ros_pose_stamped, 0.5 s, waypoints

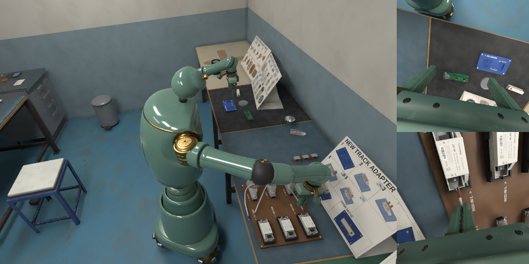R 565 -370 47, -20 0 -98, -98 -1 20, 4. L 422 439 214, 0 0 -100, 0 100 0, 110. Base. Camera 117 -1010 1055, 3 79 -62, 99 -11 -10
right_pose: {position: {x: 0.5646, y: -0.3695, z: 0.0474}, orientation: {x: 0.708, y: -0.699, z: -0.070, w: 0.071}}
right_gripper: {position: 0.0041}
left_pose: {position: {x: 0.4218, y: 0.4385, z: 0.2140}, orientation: {x: -0.001, y: -1.000, z: 0.002, w: 0.000}}
left_gripper: {position: 0.1100}
base: {forward: 0.0000, left: 0.0000, turn_left: 0.000}

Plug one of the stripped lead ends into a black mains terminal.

right_pose: {position: {x: 0.5651, y: -0.3734, z: 0.0457}, orientation: {x: 0.706, y: -0.701, z: -0.078, w: 0.061}}
right_gripper: {position: 0.0002}
left_pose: {position: {x: 0.4218, y: 0.4388, z: 0.2138}, orientation: {x: -0.001, y: -1.000, z: 0.003, w: 0.000}}
base: {forward: 0.0000, left: 0.0000, turn_left: 0.001}
